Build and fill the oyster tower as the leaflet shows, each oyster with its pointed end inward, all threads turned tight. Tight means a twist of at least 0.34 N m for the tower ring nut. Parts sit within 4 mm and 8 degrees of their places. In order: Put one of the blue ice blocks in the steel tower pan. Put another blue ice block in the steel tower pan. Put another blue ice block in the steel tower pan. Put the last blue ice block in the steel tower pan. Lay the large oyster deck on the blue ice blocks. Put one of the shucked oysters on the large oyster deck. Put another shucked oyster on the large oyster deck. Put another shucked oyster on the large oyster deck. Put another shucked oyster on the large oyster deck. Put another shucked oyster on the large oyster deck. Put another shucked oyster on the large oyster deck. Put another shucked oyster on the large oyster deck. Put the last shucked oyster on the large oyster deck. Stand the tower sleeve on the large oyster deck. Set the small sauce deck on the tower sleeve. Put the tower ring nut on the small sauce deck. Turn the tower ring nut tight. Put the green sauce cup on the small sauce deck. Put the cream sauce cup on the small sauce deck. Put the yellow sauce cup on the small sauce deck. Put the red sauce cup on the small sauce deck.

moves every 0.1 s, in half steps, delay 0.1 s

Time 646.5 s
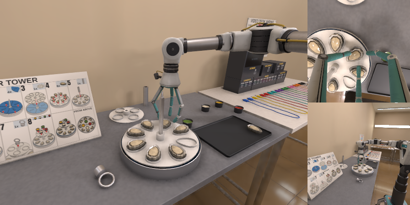C523 R525588415500600499597500524058t500464699i530517700m469518700e614507423

R644474510500478498500
R658480510500474500500
R666486510500472500500
R668490509500470500500e666494495
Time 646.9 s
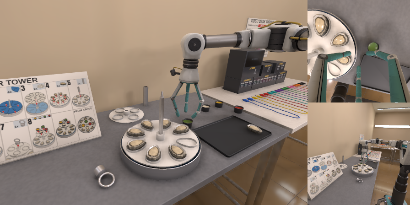C523 R548585417500600500593501536058t500464699i530517700m469518700e636506426

R668492509500468498500e669500485
R668494509500468498500e668504473
R668500509498468498500e669512461
R668500509498468498500e666510449
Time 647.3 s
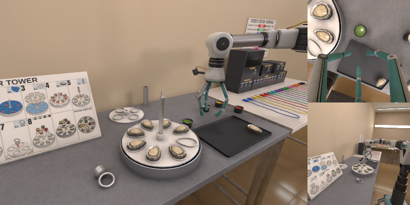C523 R573584420499600500586501551058t500464699i530517700m469518700e662506423

R668506509500468498500
R668510507500468498500
R666518510500468498500
R664524510500470498500
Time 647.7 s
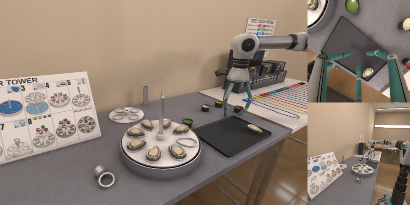C523 R599586422499600500576501565058t500464699i530517700m469518700e688508413

R651536507500474498500
R633544507500478498500
R599548504500482498500
R564546502500488498500
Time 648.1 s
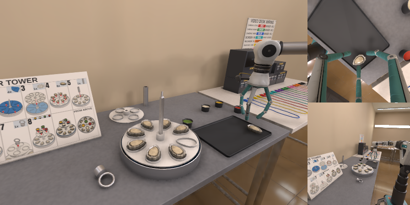C523 R621592424500600499567501574058t500464699i530517700m469518700e706511399

R534534501
R516522498
R506510497500498500500
hold
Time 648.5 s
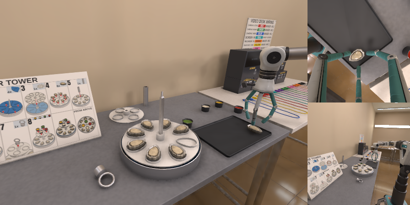C523 R625597424500600499565500576058t500464699i530517700m469518700e708512396

hold
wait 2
R498508496502500500500
R498518496
R498530496
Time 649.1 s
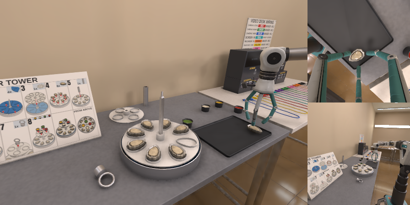C523 R625598424500600500564500577058t500464699i530517700m469518700e708512397

R500536496
R500536496
R500530496t500502500i497499500m503499500
Rt500505500i495498500m505497500
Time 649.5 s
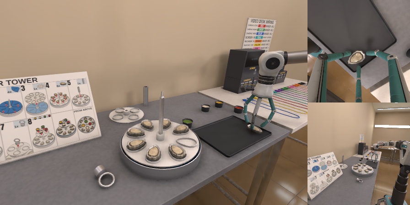C523 R625604424500600500564500577058t500464699i530517700m469518700e708512397

R500508498
Rt500505500i497498500m504498500
Ri496497499m505497499
Rt500507498i491494497m510494497
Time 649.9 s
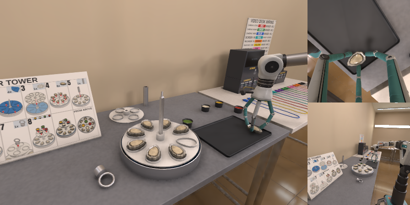C523 R625606424500600500564500577047t500470699i525515700m474515700e707512398

R500494498
R500482496t500507498i491495498
R497464494500504500500t500507499m508495498
R483450488500514500500
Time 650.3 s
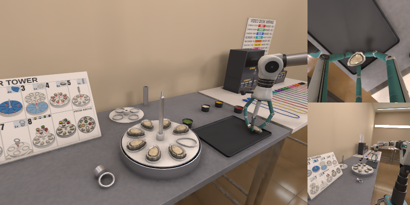C523 R625605424500600500564500577044t500471699i524514699m476514699e708512397

R464442480500526500500
R434436466500544500500
R411432455500560500500
R394432444500574500500e424484566
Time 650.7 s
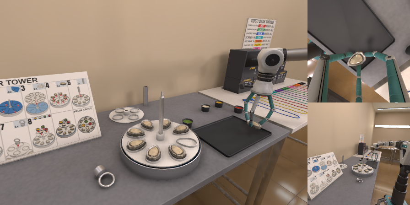C523 R619596421500600500575500566044t500471699i524514699m476514699e703511401

R385436439500582500500e411478571
R383442437500586500500
R385448437500588500500
R387454439500590500500
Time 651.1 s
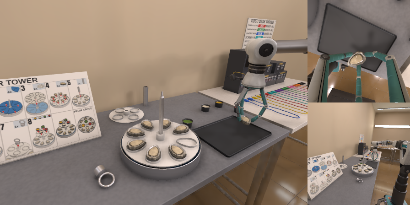C523 R602587412500600500596500529044t500471699i524514699m476514699e688508413

R388458441500590500500i492495498m508494498
R388462441500592500500
R387466439500590500500
R385472439500590500500e371476537
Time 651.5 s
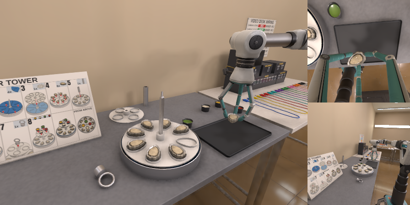C523 R585581404500600500598500482044t500471699i524514699m476514699e668505421

R385476437500590502500
R381480438500590502500
R379486436500590502500
R377494434500590502500
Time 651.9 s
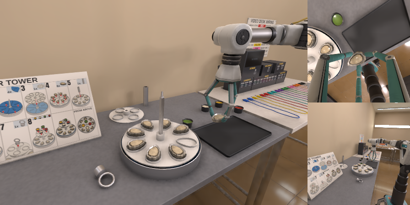C523 R567577394500600500579500439044t500471699i524514699m476514699e647501425

R375504432500588500500
R381520436500582500500e362500492
R392534441500572502500e374506485
R419544456502558502500
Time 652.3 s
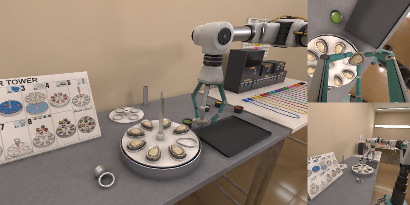C523 R548579385501600500545499410044t500471699i524514699m476514699e624501424

R449542471500542502500
R474534482500526502500m507493498
R489520491
hold
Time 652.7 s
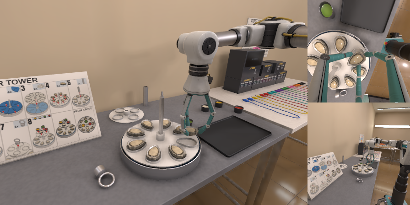C523 R540585380500600500523500403044t500471699i523514699m475513699e616503423

hold
Ri494495499m508494498
hold
hold
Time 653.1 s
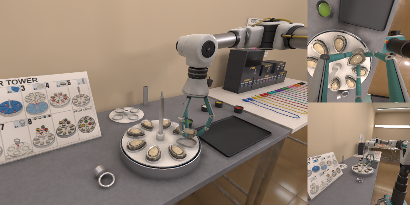C523 R539586380500600500522500402044t500470699i523514699m475513699e616503423

R502508498
R502520498502498502500
R502532498
R502536496
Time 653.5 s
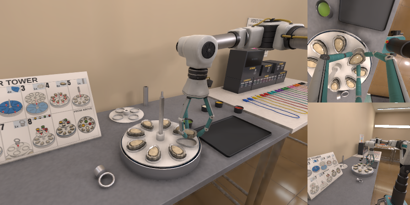C523 R540588380499600500523500403044t500470699i524514699m475513699e616504423

R500534496502498500500
R500528496t500505499i495496499m506496499
R500518496t500502500i498499500m502499500
Rt500499500i501500500m499500500
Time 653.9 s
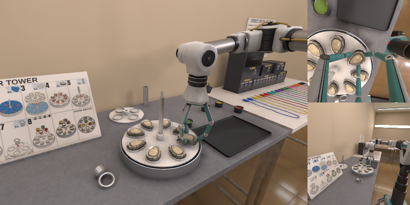C523 R540593380499600501523501403044t500470699i524514700m475514699e616507423

R500502498t500499500i501501500m499500500
Rt500498500i502501500m498501500
Rt500498500i502501500m498501500
Rt500497500i503502500m497501500
Rt500498500i504502500m497502500
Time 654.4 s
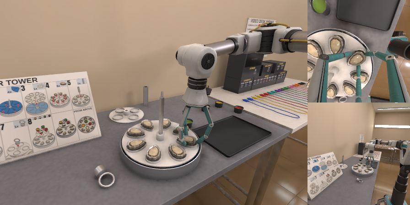C523 R540594380499600501524501403051t500467699i527516700m472515700e616507423

hold
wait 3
R500482498
R500466500500502500500
R500452516500506500500
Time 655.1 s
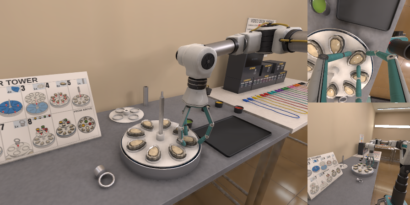C523 R540593380499600501524501403055t500466699i530517700m470517700e616506423

R498452540502510502500
R494456579504518502500
R489462616504526504500t500503500i498499500m503499500
R486470642506532503500t500504499i495497499m506497499e547484507
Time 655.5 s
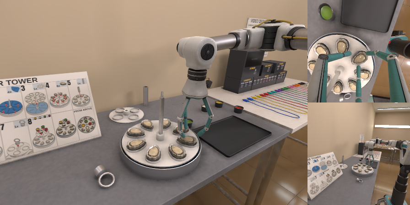C523 R539586388499600502518502402055t500466699i530517700m470517700e620503424

R486478656507536505500t500502500i498499500m502499500
R486484658507536505500
R487488650507534505500
R490492624507526505500
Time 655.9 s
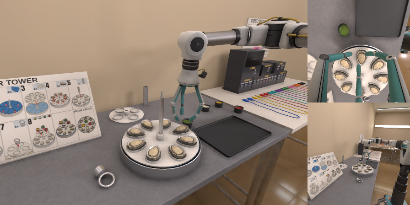C523 R536583411497600505499505400050t500469699i527516700m473515700e626502425

R493494591506518503500
R495494555504510504500
R497496528
hold
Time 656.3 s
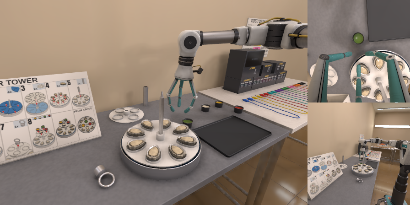C523 R535583426496600507489507401050t500468699i527516700m473515700e627503425

hold
hold
R500496498
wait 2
B503501500
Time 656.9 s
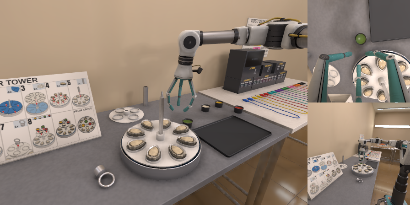C523 R535583427495600508489507401050t500469699i527516700m473515700e627503425

B514503500
B529506500
B542510500
B552512501
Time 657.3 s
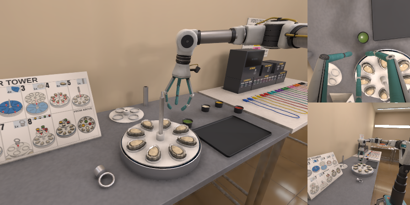C523 R528582432495600508489507401050t500469699i527516700m473515700e617503431

B558513501
B558513501
B554512500
B545510500
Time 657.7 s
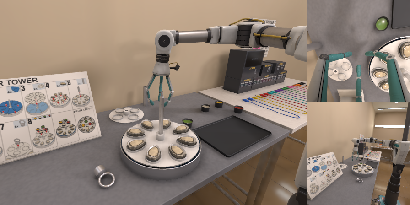C523 R507583444495600508489507401050t500469699i527516700m473515700e597503443

B533507501
B518504501
hold
hold
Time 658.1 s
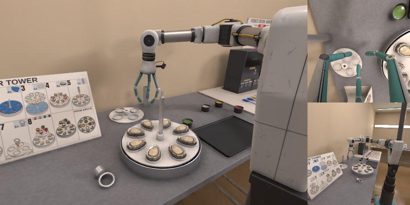C523 R496583451495600508489507401050t500469699i527516700m473515700e589503449

hold
hold
hold
hold
